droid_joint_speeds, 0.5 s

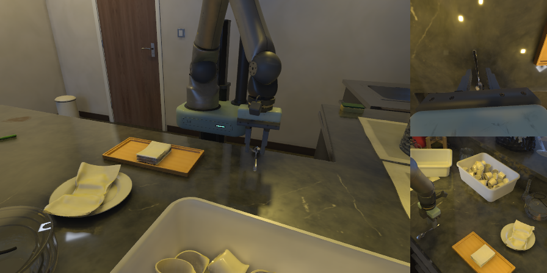R joints -34 26 7 116 -4 38 40, 384 289 48, 0 0 -100, 7 -100 0, 32. Torso joints 506. Camera 987 349 346, -86 -30 -41, -34 94 2

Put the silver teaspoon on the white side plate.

[-0.01, 0.07, 0.00, 0.00, -0.02, -0.07, -0.01, 0.74, 0.000]
